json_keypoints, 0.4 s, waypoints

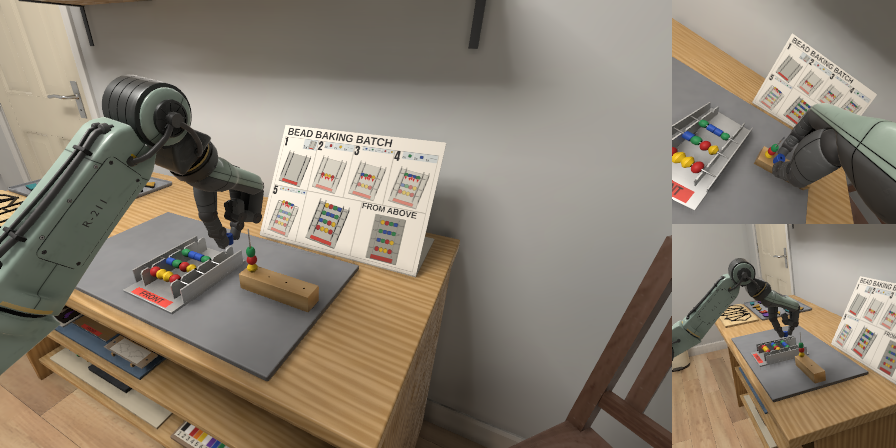R 546 -92 917, 3 8 -100, 98 -20 1, 1, tips 19 42 149, 21 71 150, 8 54 79, -14 50 70. Base. Camera 90 -430 1208, 85 27 -45, 30 -95 1
{"arm": {"points": [542.9, -102.3, 1036.5, 535.7, -90.2, 916.9, 556.8, -94.4, 917.1], "thumb": [19.3, 41.9, 148.8], "index": [21.4, 71.3, 150.4], "middle": [7.9, 53.7, 79.4], "ring": [-13.6, 50.3, 69.9]}, "base": [0.0, 0.0, 0.000]}

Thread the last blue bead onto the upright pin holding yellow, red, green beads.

{"arm": {"points": [592.2, -132.9, 1050.7, 584.4, -120.7, 931.1, 604.3, -124.2, 931.2], "thumb": [20.6, 49.0, 147.1], "index": [22.3, 64.6, 149.1], "middle": [7.9, 53.2, 79.5], "ring": [-13.5, 49.9, 70.7]}, "base": [-0.2, 0.0, 0.000]}
